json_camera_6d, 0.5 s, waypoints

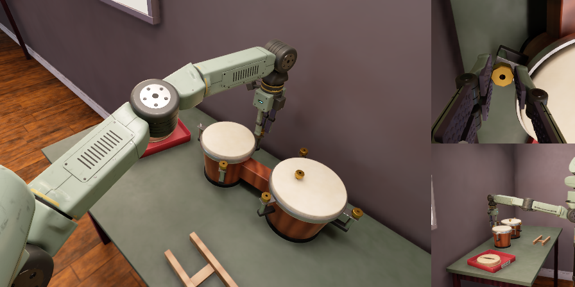R 152 -51 837, -6 73 68, -72 43 -54, 24. Base. Camera 697, 7 -73 -68
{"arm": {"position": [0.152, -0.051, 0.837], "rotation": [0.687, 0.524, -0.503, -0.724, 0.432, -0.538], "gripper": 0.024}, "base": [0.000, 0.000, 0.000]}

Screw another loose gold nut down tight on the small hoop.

{"arm": {"position": [0.152, -0.051, 0.838], "rotation": [-0.399, 0.601, -0.693, -0.914, -0.315, 0.254], "gripper": 0.018}, "base": [0.000, 0.000, 0.000]}
